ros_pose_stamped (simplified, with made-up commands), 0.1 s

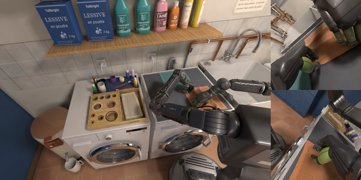R 334 166 21, 0 0 -100, -40 92 0, 21, tips 15 28 124, 21 65 125, 5 64 125, -13 66 122, -28 68 109. L 472 245 20, 0 0 -100, -38 92 0, 11, tips 16 -38 122, 21 -63 124, 4 -66 125, -13 -61 122, -28 -63 110. Base. Camera -304 457 788, 67 19 -72, 23 -97 -5
right_pose: {position: {x: 0.3338, y: 0.1661, z: 0.0212}, orientation: {x: 0.203, y: -0.979, z: -0.002, w: 0.001}}
right_gripper: {position: 0.0211}
right_thumb: {thumb_x: 0.0155, thumb_y: 0.0283, thumb_z: 0.1242}
right_index: {index_x: 0.0214, index_y: 0.0647, index_z: 0.1253}
right_middle: {middle_x: 0.0045, middle_y: 0.0641, middle_z: 0.1250}
right_ring: {ring_x: -0.0127, ring_y: 0.0657, ring_z: 0.1215}
right_little: {little_x: -0.0277, little_y: 0.0678, little_z: 0.1092}
left_pose: {position: {x: 0.4718, y: 0.2453, z: 0.0205}, orientation: {x: 0.196, y: -0.981, z: 0.002, w: 0.000}}
left_gripper: {position: 0.0110}
left_thumb: {thumb_x: 0.0158, thumb_y: -0.0382, thumb_z: 0.1223}
left_index: {index_x: 0.0210, index_y: -0.0629, index_z: 0.1244}
left_middle: {middle_x: 0.0038, middle_y: -0.0657, middle_z: 0.1253}
left_ring: {ring_x: -0.0128, ring_y: -0.0614, ring_z: 0.1218}
left_little: {little_x: -0.0275, little_y: -0.0633, little_z: 0.1096}
base: {forward: 0.0000, left: 0.0000, turn_left: 0.000}

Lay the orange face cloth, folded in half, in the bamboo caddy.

right_pose: {position: {x: 0.3283, y: 0.1787, z: 0.0201}, orientation: {x: 0.202, y: -0.979, z: -0.003, w: 0.000}}
right_gripper: {position: 0.0217}
right_thumb: {thumb_x: 0.0155, thumb_y: 0.0300, thumb_z: 0.1240}
right_index: {index_x: 0.0214, index_y: 0.0674, index_z: 0.1260}
right_middle: {middle_x: 0.0045, middle_y: 0.0663, middle_z: 0.1257}
right_ring: {ring_x: -0.0127, ring_y: 0.0662, ring_z: 0.1216}
right_little: {little_x: -0.0276, little_y: 0.0677, little_z: 0.1092}
left_pose: {position: {x: 0.4676, y: 0.2555, z: 0.0192}, orientation: {x: 0.196, y: -0.981, z: 0.000, w: 0.001}}
left_gripper: {position: 0.0118}
left_thumb: {thumb_x: 0.0158, thumb_y: -0.0352, thumb_z: 0.1228}
left_index: {index_x: 0.0209, index_y: -0.0624, index_z: 0.1242}
left_middle: {middle_x: 0.0039, middle_y: -0.0645, middle_z: 0.1246}
left_ring: {ring_x: -0.0128, ring_y: -0.0595, ring_z: 0.1218}
left_little: {little_x: -0.0276, little_y: -0.0618, little_z: 0.1096}
base: {forward: 0.0000, left: 0.0001, turn_left: 0.000}
